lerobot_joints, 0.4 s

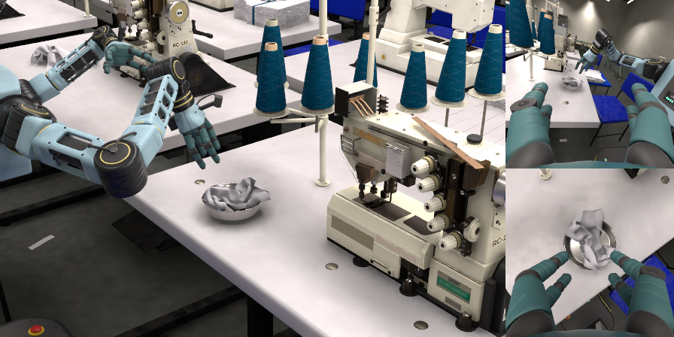R joints 64 76 -45 122 -109 104 -17, 454 -371 919, 33 -24 -91, -59 -81 0, 56, tips 19 -36 131, 19 36 131, -19 36 131, -19 -36 131. L joints 48 26 -19 84 -59 87 -134, 496 72 1016, -18 -98 -8, -96 16 22, 112, tips 19 66 131, 19 -66 131, -19 -66 131, -19 66 131. Torso joints 546. Camera -478 -1786 1691, 54 72 -43, 80 -60 -1
{"right_j1.pos": 64.3, "right_j2.pos": 76.2, "right_j3.pos": -45.2, "right_j4.pos": 122.0, "right_j5.pos": -109.1, "right_j6.pos": 104.2, "right_j7.pos": -17.0, "right_grip.pos": 50, "right_thumb_x.pos": 18.8, "right_thumb_y.pos": -36.0, "right_thumb_z.pos": 130.9, "right_index_x.pos": 18.6, "right_index_y.pos": 36.3, "right_index_z.pos": 131.3, "right_middle_x.pos": -18.6, "right_middle_y.pos": 36.4, "right_middle_z.pos": 131.1, "right_ring_x.pos": -18.6, "right_ring_y.pos": -36.5, "right_ring_z.pos": 131.2, "left_j1.pos": 47.9, "left_j2.pos": 26.4, "left_j3.pos": -18.8, "left_j4.pos": 84.5, "left_j5.pos": -58.8, "left_j6.pos": 86.9, "left_j7.pos": -133.8, "left_grip.pos": 100, "left_thumb_x.pos": 18.6, "left_thumb_y.pos": 66.1, "left_thumb_z.pos": 131.0, "left_index_x.pos": 18.6, "left_index_y.pos": -66.2, "left_index_z.pos": 131.0, "left_middle_x.pos": -18.6, "left_middle_y.pos": -66.2, "left_middle_z.pos": 131.0, "left_ring_x.pos": -18.6, "left_ring_y.pos": 66.2, "left_ring_z.pos": 131.0, "t1.pos": 545.8}

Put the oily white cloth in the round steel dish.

{"right_j1.pos": 66.0, "right_j2.pos": 75.2, "right_j3.pos": -43.9, "right_j4.pos": 122.7, "right_j5.pos": -107.4, "right_j6.pos": 107.5, "right_j7.pos": -16.2, "right_grip.pos": 50, "right_thumb_x.pos": 18.9, "right_thumb_y.pos": -36.0, "right_thumb_z.pos": 131.5, "right_index_x.pos": 18.6, "right_index_y.pos": 36.0, "right_index_z.pos": 131.3, "right_middle_x.pos": -18.6, "right_middle_y.pos": 36.0, "right_middle_z.pos": 131.6, "right_ring_x.pos": -18.6, "right_ring_y.pos": -36.4, "right_ring_z.pos": 131.3, "left_j1.pos": 47.8, "left_j2.pos": 26.4, "left_j3.pos": -18.8, "left_j4.pos": 84.5, "left_j5.pos": -58.8, "left_j6.pos": 86.9, "left_j7.pos": -133.8, "left_grip.pos": 100, "left_thumb_x.pos": 18.6, "left_thumb_y.pos": 66.1, "left_thumb_z.pos": 131.0, "left_index_x.pos": 18.6, "left_index_y.pos": -66.2, "left_index_z.pos": 131.0, "left_middle_x.pos": -18.6, "left_middle_y.pos": -66.2, "left_middle_z.pos": 131.0, "left_ring_x.pos": -18.6, "left_ring_y.pos": 66.2, "left_ring_z.pos": 131.0, "t1.pos": 546.1}
